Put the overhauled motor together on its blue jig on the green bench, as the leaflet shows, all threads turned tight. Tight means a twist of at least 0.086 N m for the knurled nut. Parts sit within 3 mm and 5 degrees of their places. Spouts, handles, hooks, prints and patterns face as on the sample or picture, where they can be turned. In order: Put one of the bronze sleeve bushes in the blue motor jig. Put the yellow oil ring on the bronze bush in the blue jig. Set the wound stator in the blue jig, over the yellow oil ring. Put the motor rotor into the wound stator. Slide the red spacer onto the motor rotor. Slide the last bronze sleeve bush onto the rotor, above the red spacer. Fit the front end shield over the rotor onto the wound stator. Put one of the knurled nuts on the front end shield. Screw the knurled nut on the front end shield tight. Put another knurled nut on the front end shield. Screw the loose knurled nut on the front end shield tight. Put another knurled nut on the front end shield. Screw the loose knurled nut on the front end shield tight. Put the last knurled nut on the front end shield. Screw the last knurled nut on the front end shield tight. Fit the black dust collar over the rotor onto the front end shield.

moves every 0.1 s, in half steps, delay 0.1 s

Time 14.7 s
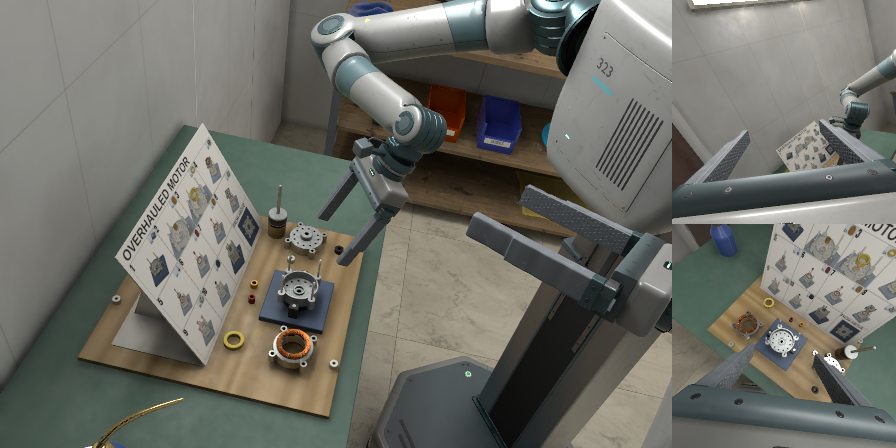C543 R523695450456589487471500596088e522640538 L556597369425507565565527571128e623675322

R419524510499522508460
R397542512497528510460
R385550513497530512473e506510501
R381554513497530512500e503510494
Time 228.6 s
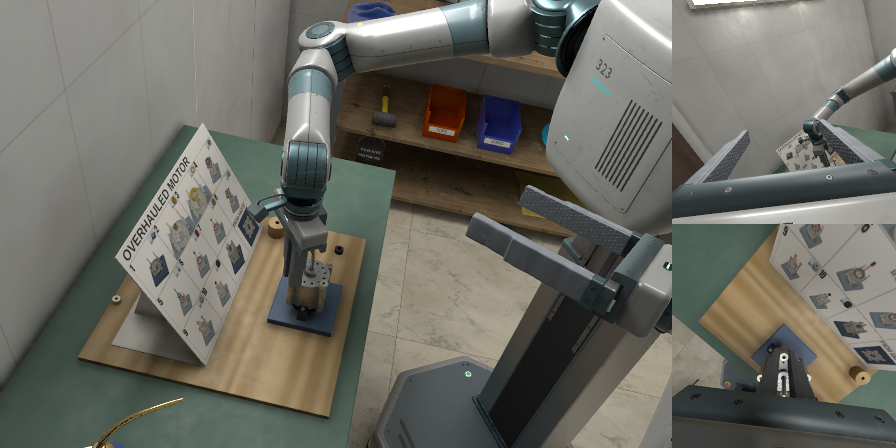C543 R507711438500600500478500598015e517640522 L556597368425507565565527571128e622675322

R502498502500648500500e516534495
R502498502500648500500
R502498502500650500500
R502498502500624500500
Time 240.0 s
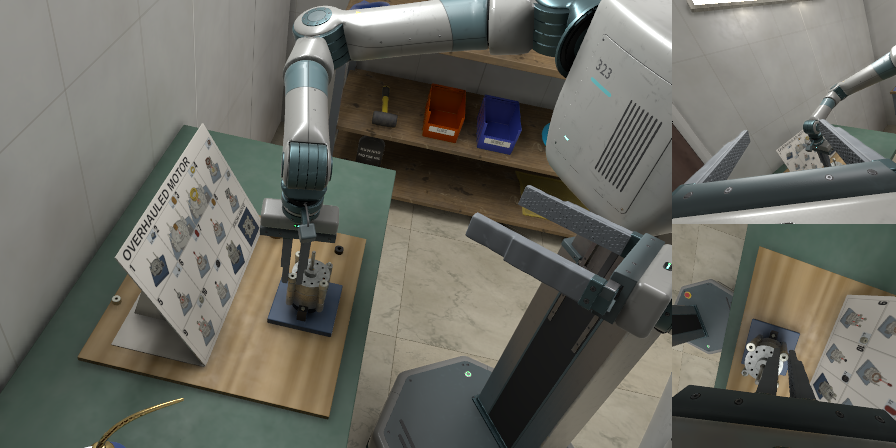C543 R507711438500600501403500525015e513632522 L556597368425507565565527571128e622675322

R502498502498650500500
R502498502500650500500
R502498502500648500500
R502498502500648500500
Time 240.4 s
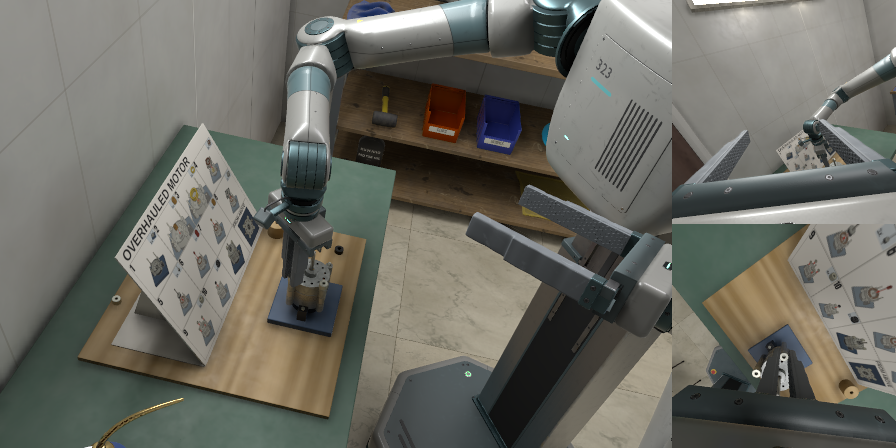C543 R507711438500600500457500590015e516637522 L556597368425507565565527571128e622675322

R502498502500648502500
R502498502500650502500e516534495
R502498502500650502500
R502498502500650500500
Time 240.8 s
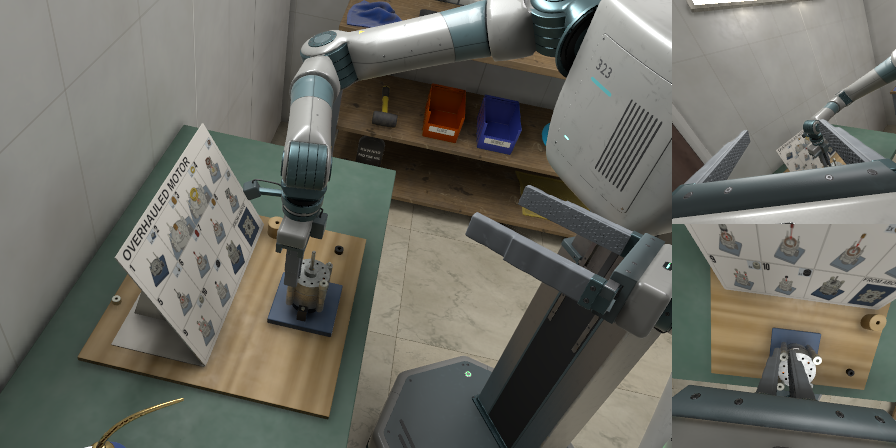C543 R507711438500600500542500591015e519643522 L556597368425507565565527571128e622675322

R502498502500642500500
R502498502500600500500
R502498502500554500500
hold
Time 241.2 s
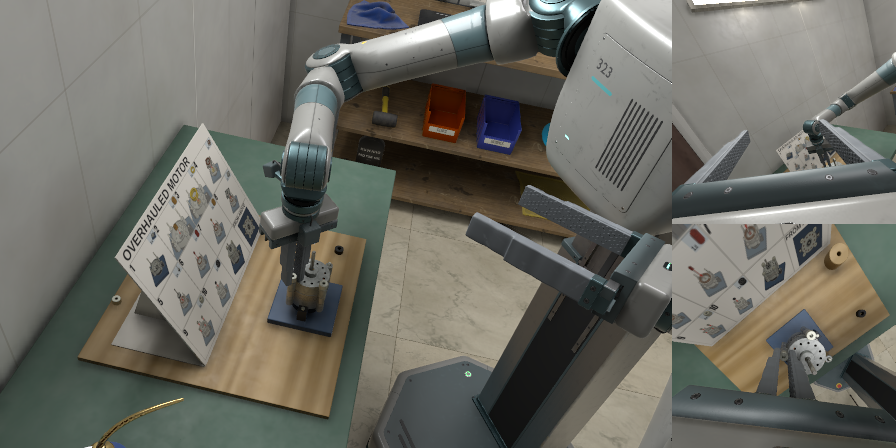C543 R507711438500600501588500547015e521649521 L556597368425507565565527571128e622675322

hold
hold
hold
R502498502500450500510
R502498502500402500508
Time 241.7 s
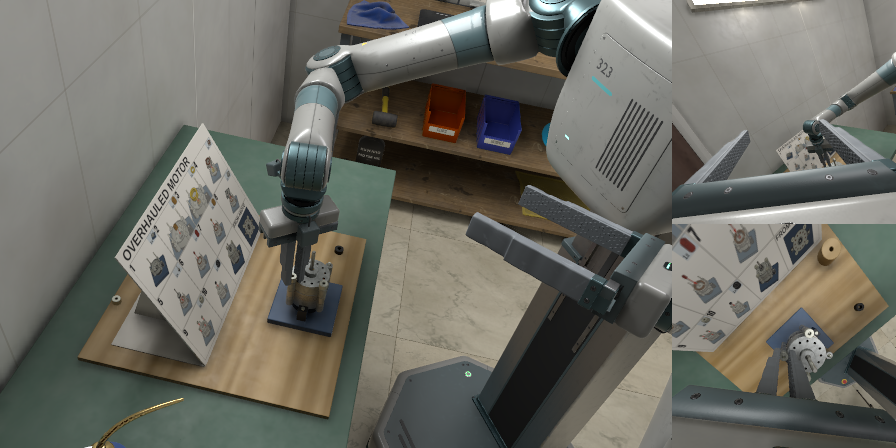C543 R507711438500600501589500546017e521649521 L556597368425507565565527571128e622675322

R502498502500364500500
R502498502500354500500
R502498502500352500500e478456502
R500498502500352498500
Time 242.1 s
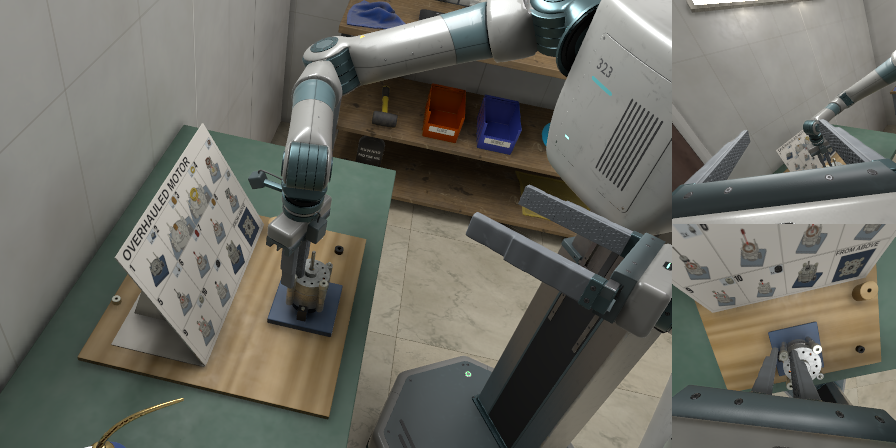C543 R508711438500600501533500594023e518642522 L556597369425507565565527571128e622675322

R500498502500352498500
R502498502500350498500
R502498502500350500500
R502496500500350500500
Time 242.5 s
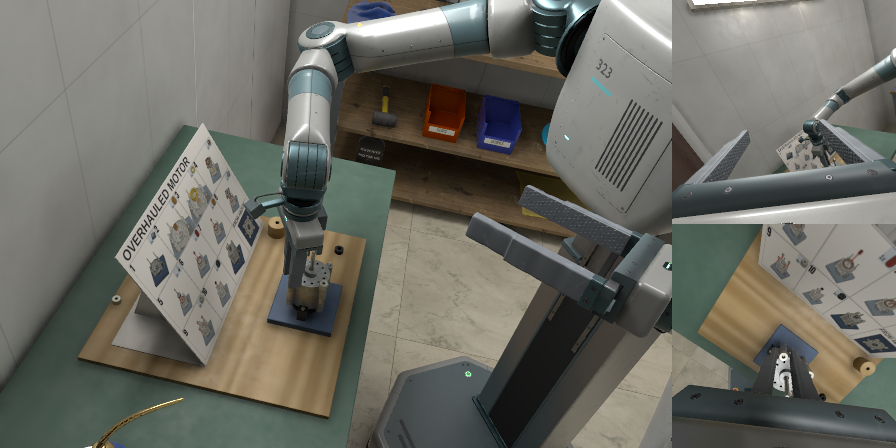C543 R508711438500600501449499586023e515636522 L556597368425507565565527571128e622675322

R502496500500352500500
R502498500500352498500
R502498502500352498500e487466493
R500498502500350500500
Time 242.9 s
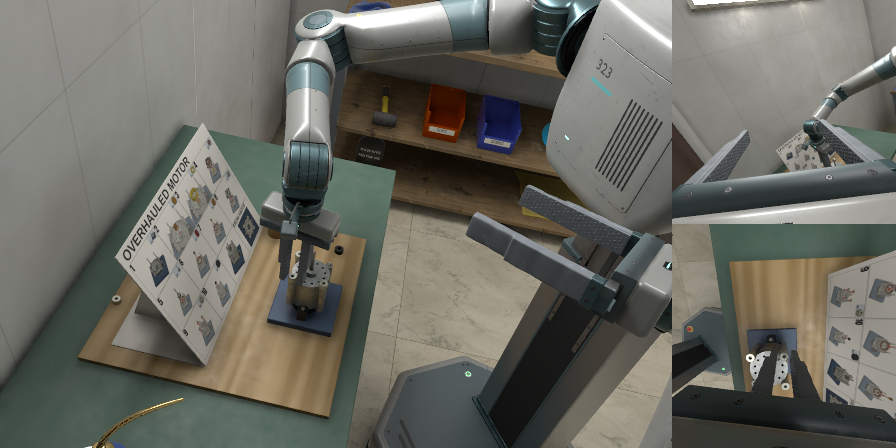C543 R508711438500600500401500516023e513630521 L556597368425507565565527571128e622675322

R500498502500350500500
R502498502500350500500
R502498502500352498500
R502498502502352500500e489468489
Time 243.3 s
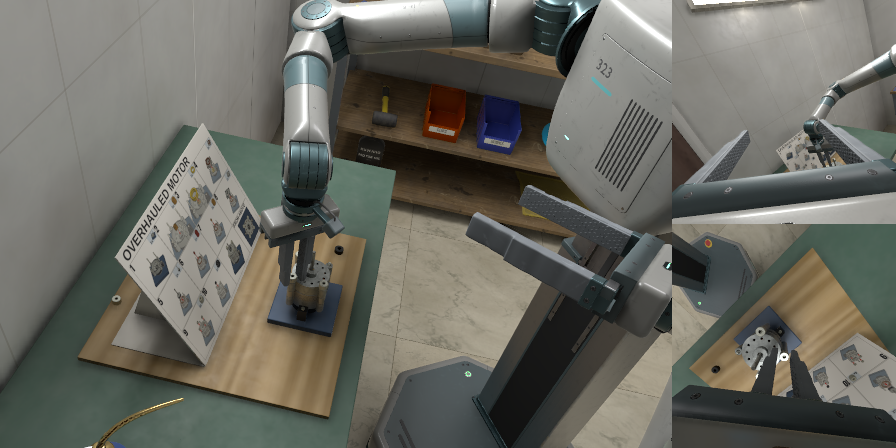C543 R507711438499600500425500434023e511625521 L556597369425507565565527571128e622675322

R502498502502352500500
R502498500500350500500
R502498500500350498500
R502498502500350498500
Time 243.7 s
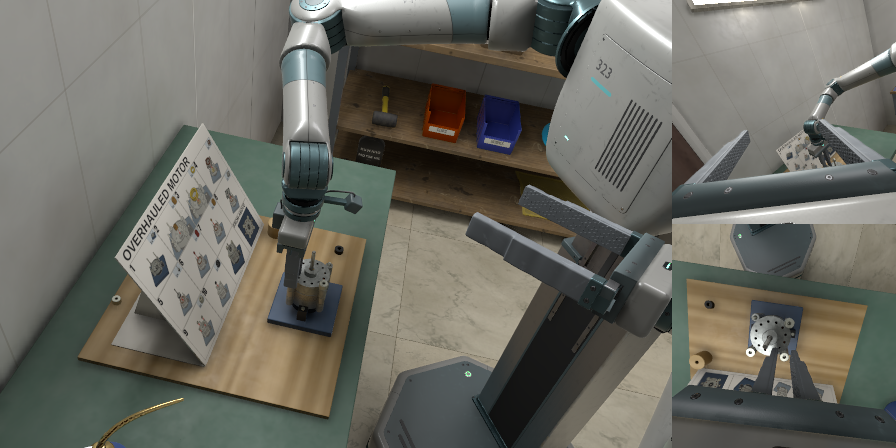C543 R508711438500600500503500400023e510620520 L556597368425507565565527571128e622675322

R502498502500352500500
R502498502500360500500e493472487
R502498502500400500500
R500496502500446500500
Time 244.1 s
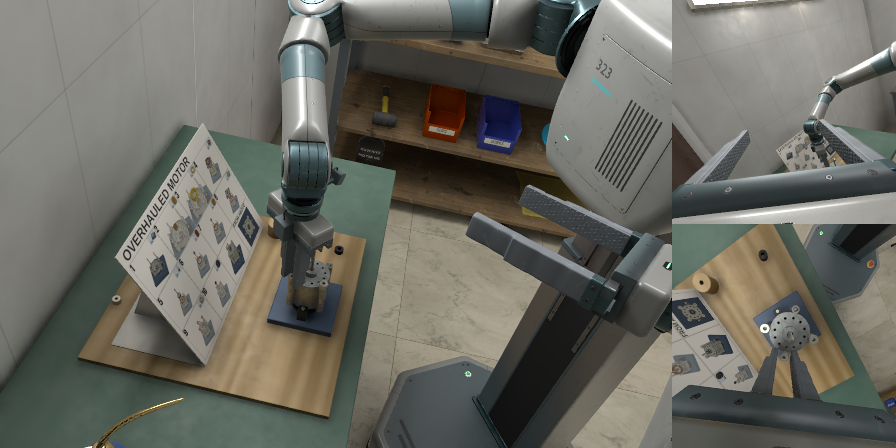C543 R508711438500600500577500436023e509615518 L556597369425507565565527571128e622675322

hold
hold
hold
hold
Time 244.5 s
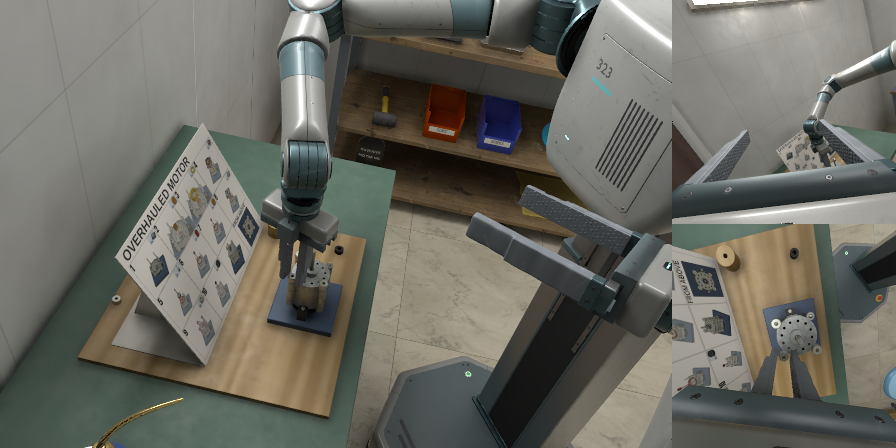C543 R508711438500600500585500448023e509615518 L556597369425507565565527571128e622675322

R502498500500546502487
R502498500500592502500
R502500500500628500500
R502500502500638500500
R502498502500642500500
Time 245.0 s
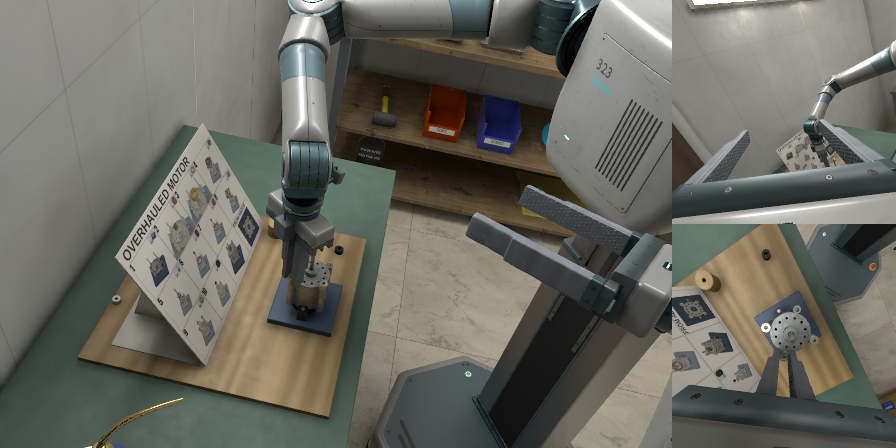C543 R508711438500600500549500413015e509618519 L556597369425507565565527571128e622675322

R502498502500642500494
R502498502500642500504
R502498502500642502500e506524503
R502498502500642502500
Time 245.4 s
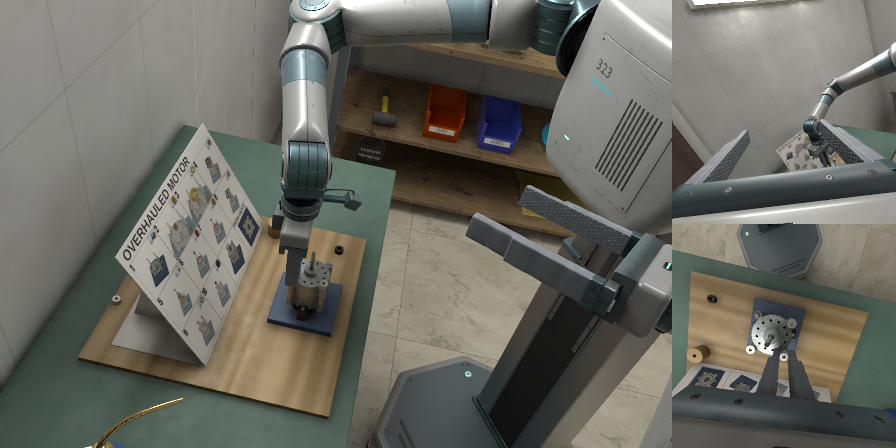C543 R508711438500600500468500405015e511623520 L556597368425507565565527571128e622675322

R502498502500642502500
R502498502498642502500
R502498502498642502500
R502498502498642502500e508526503
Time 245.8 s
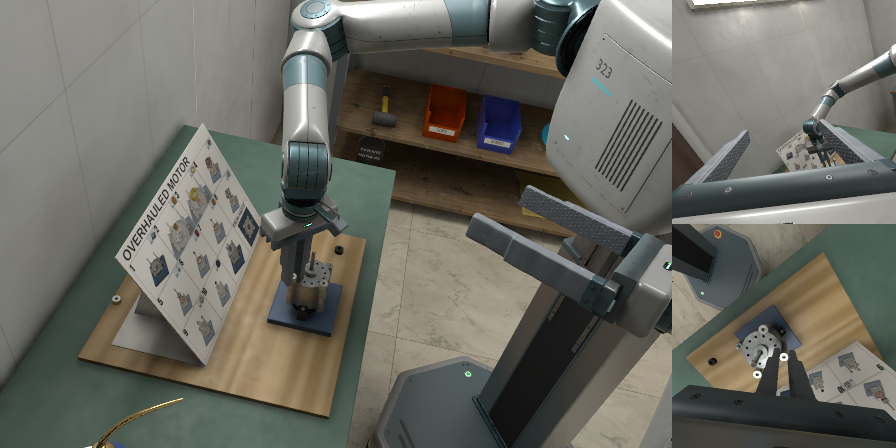C543 R507711438500600501408500460015e512628521 L556597368425507565565527571128e622675322

R502498502498642500500
R502498502498642500500
R502498502500640500500
R502498502500640500500
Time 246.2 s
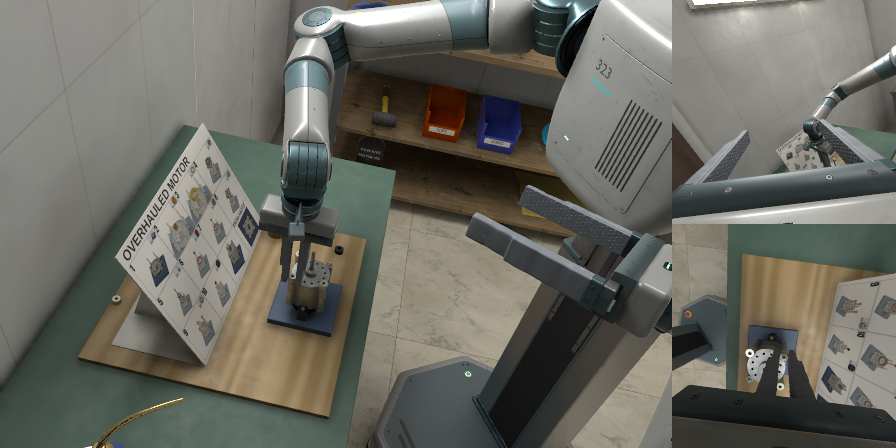C543 R507711438500600500409500541015e514633522 L556597368425507565565527571128e622675322

R502498502500642500500
R502498502500642502500
R502498502500642502500
R502498502500642502500e514530499
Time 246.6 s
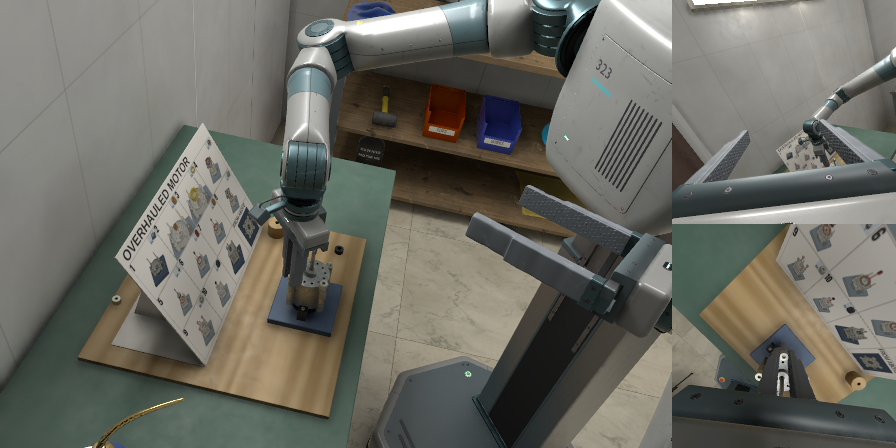C543 R507711438500600500469500595015e516639522 L556597368425507565565527571128e622675322

R502498502500634500500
R502498502500596500500
R502498502500552500500
hold
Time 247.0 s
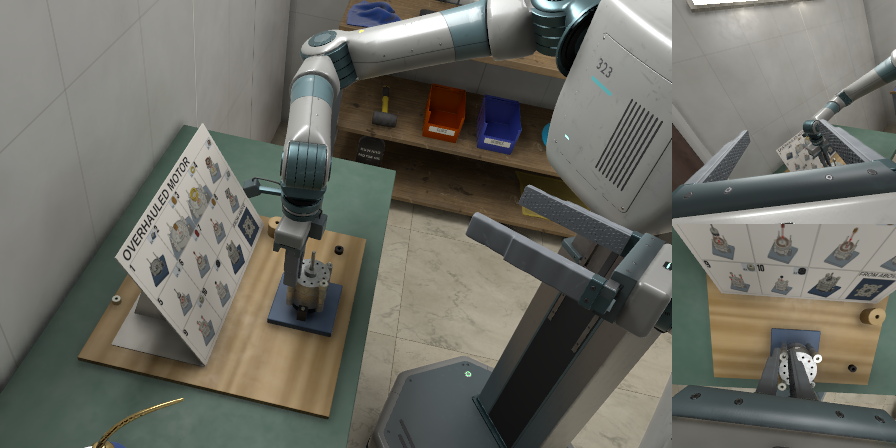C543 R507711438500600500537500593015e518643522 L556597369425507565565527571128e622675322

hold
hold
hold
R502498502500544500500
R502498502500580500500
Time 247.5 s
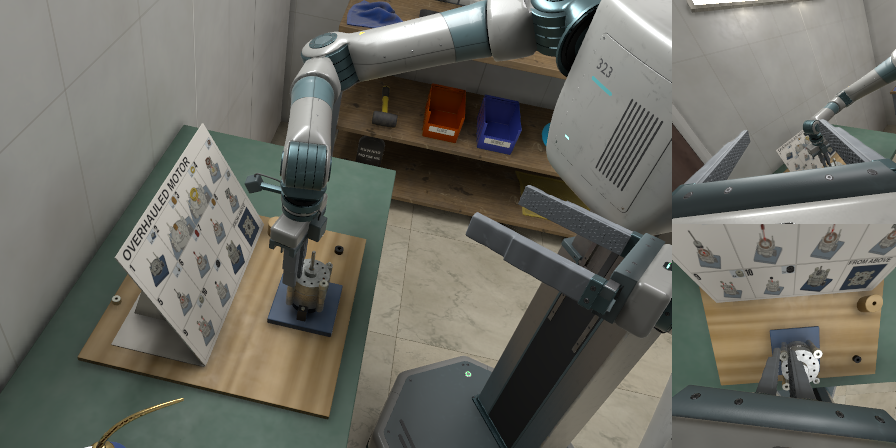C543 R507711438500600500541500591015e519643522 L556597368425507565565527571128e622675322

R502498502500576502500
R502498502500544502500
hold
hold
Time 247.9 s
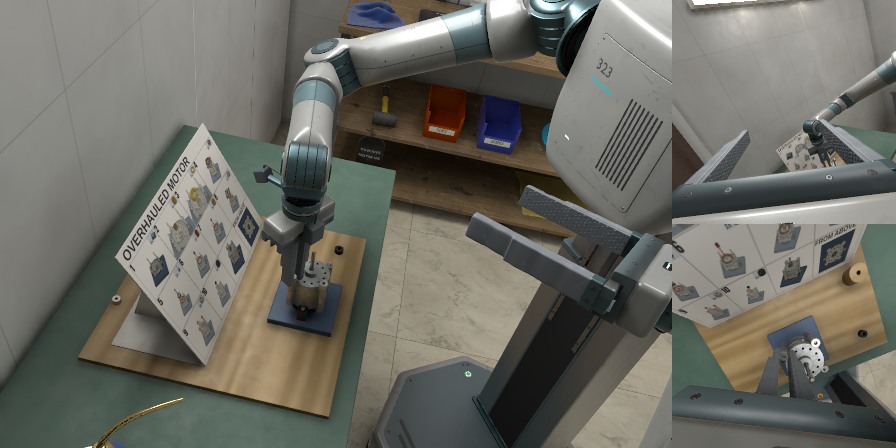C543 R507711438499600501571500570015e520646522 L556597368425507565565527571128e622675322

hold
hold
R502498502500502500510
hold
hold
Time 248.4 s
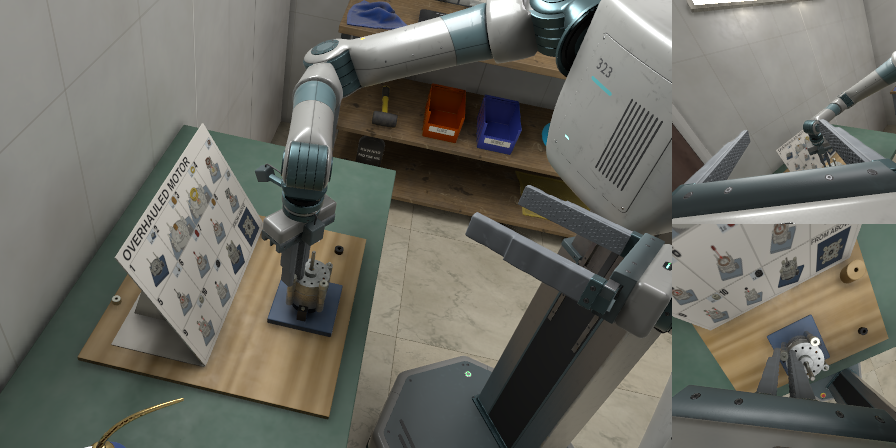C543 R508711438500600501572500570024e520646522 L556597368425507565565527571128e622675322

hold
R500490502
R502476502
R502450502500498500500
R502424502500494500500
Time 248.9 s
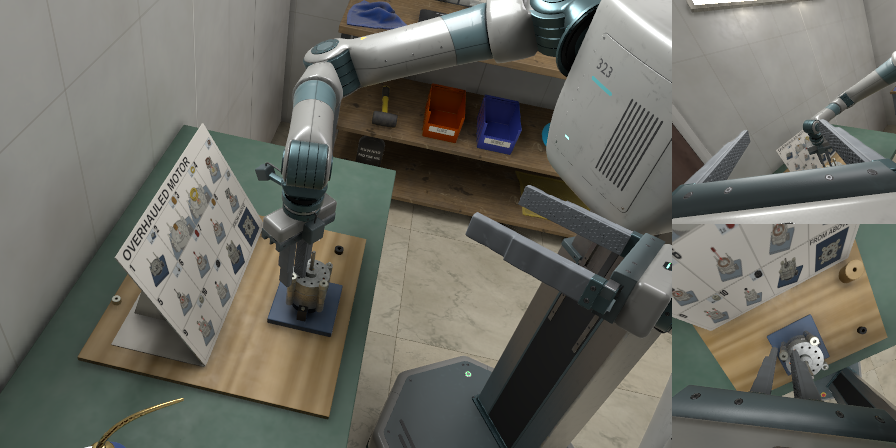C543 R507709438500600501572500569024e519645522 L556597368425507565565527571128e622675322

R498406500500472500500
R494400503500438500500
R490408503500410498500
R488422503500398498500
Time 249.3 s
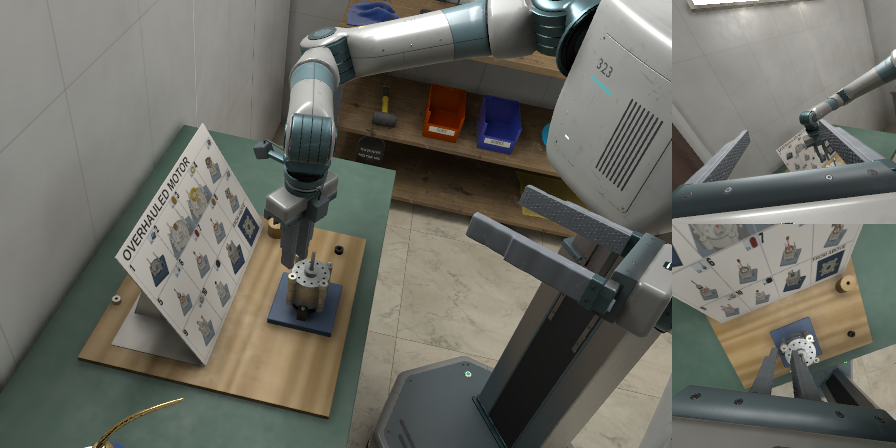C543 R507694438499600500556500583024e515635522 L556597368425507565565527571128e622675322

R490440503500408498500
R492458503500430500500
R496474504500454500500
hold
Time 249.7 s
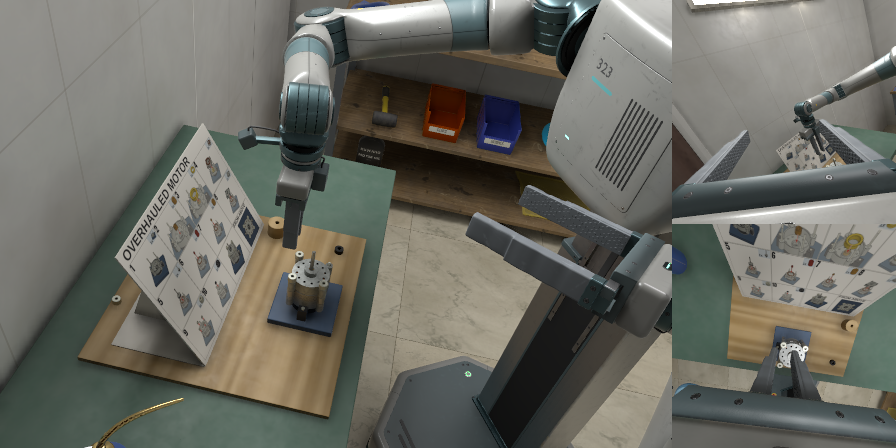C543 R505684438500600500508500600024e513629522 L556597369425507565565527571128e622675322

hold
R502498502
hold
hold
B503503500
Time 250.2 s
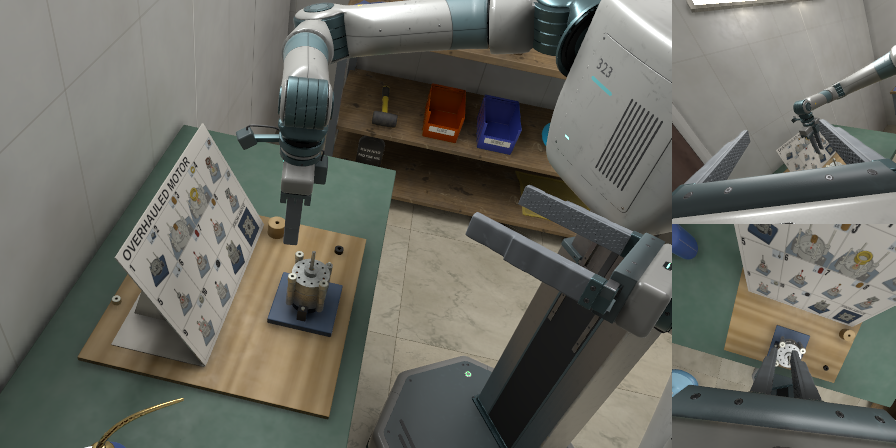C543 R505683438500600500502500600024e513628522 L556597369425507565565527571128e622675322

B511510500
B522521500
B532531500
B539538500
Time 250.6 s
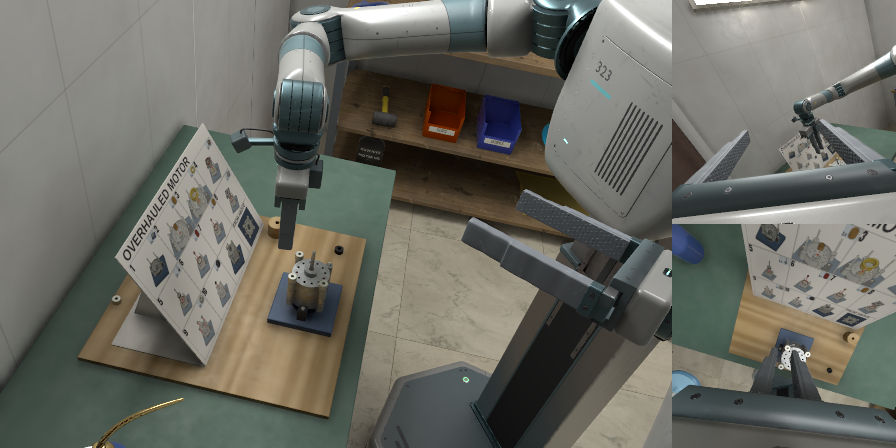C543 R500683430500600499502501600024e508628512 L552597360425507565565527571128e617675313

B542541500
B540539500
B533533500
B524523500
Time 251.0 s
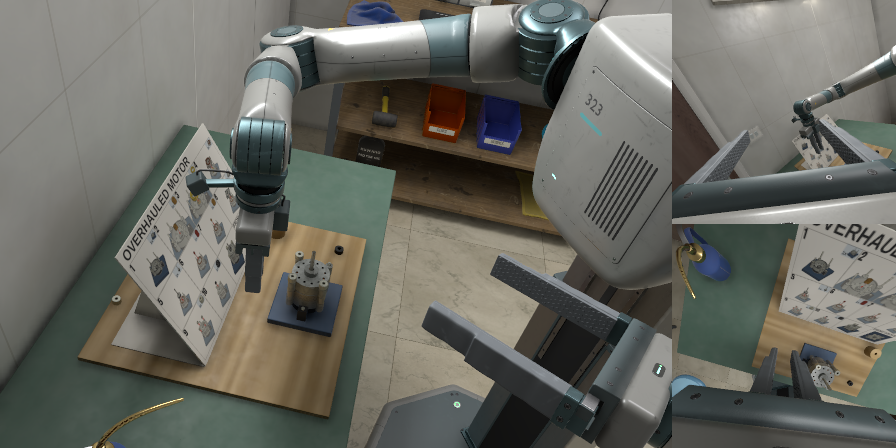C543 R489683406500600501502499600024e498628491 L540598336425507565565526572128e607675291

B512512500
hold
hold
hold
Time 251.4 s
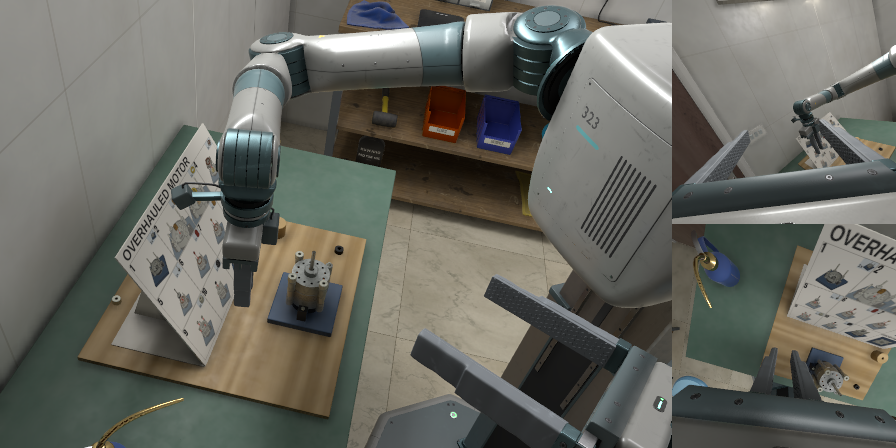C543 R488683404500600500502500600024e496628488 L540597334425507566565527571128e605675287

hold
hold
hold
hold
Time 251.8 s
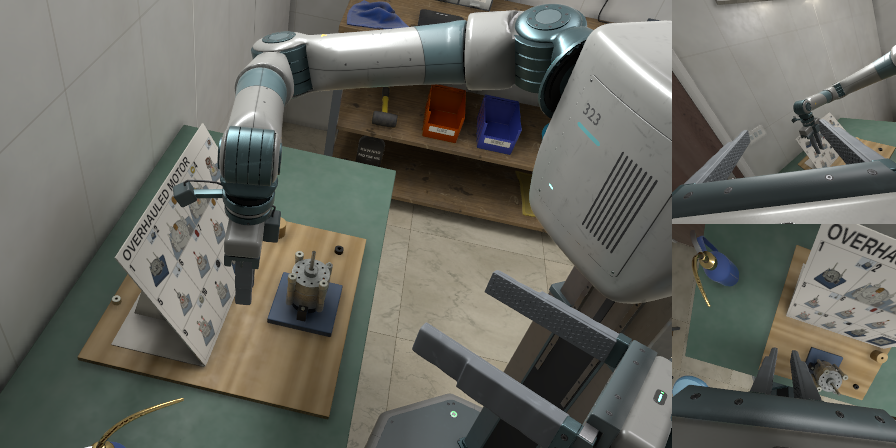C543 R488683403500600500502500600024e496628487 L539597333425507565565526572128e605675288

hold
hold
hold
hold
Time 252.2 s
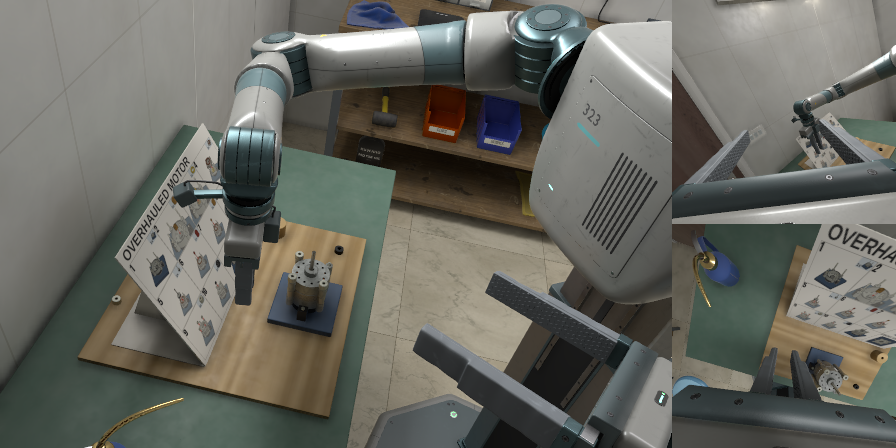C543 R488683404500600500502500600024e496628487 L540597334425507565565527571128e605675287

R498498502500498500500
R487492511500484500500
R470482525500466500500
R446470543500440500500
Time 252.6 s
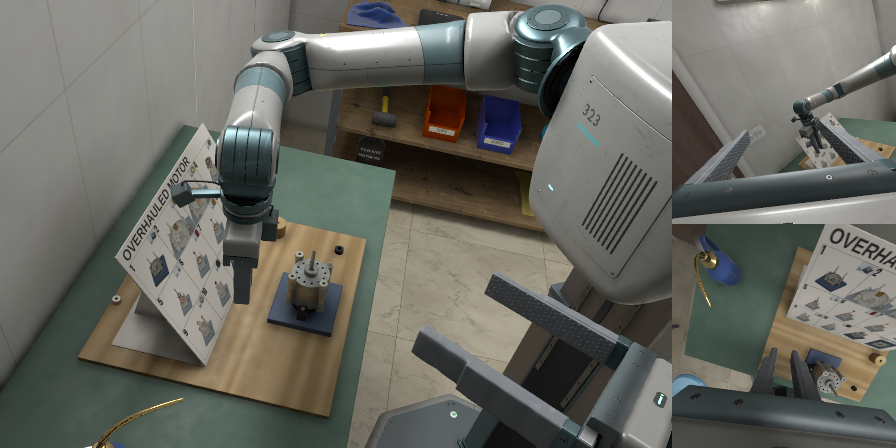C543 R486682405500600500494500600024e496627489 L539597334425507565565527571128e605675288

R425460557500418500500
R410454567500402500500e494420547
R404452569500398500500e494402549
R398452572500398500500e496406539
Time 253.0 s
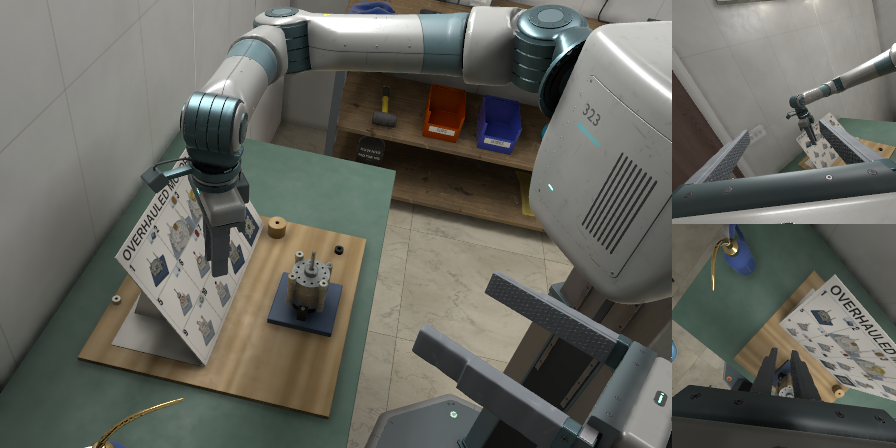C543 R472675415500600500445500584024e495615496 L539597334425507565565527571128e605675288

R396452570498400500500e501438530
R392458568498408500500e502462518
R389464564498420500500
R387476557500438502500
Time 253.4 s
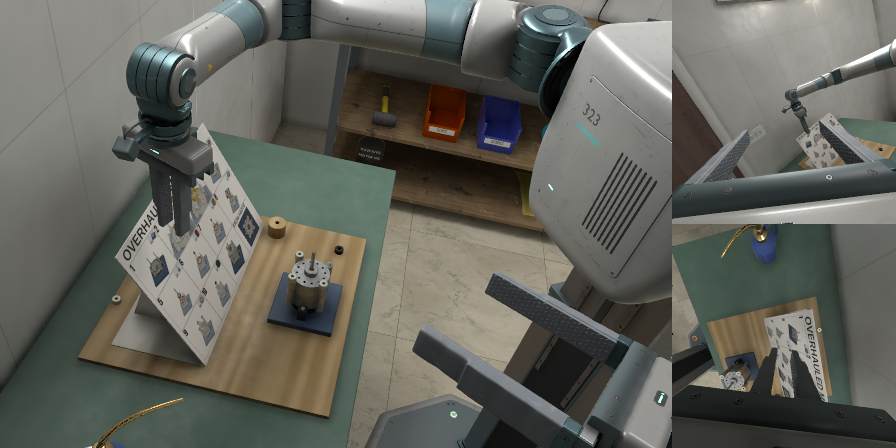C543 R453669427501600500410501543024e495606501 L539597334425507565565527572128e605675287

R384486549500456502500
R387502543502472502500
R393518538502480502500
R412544530500486502500
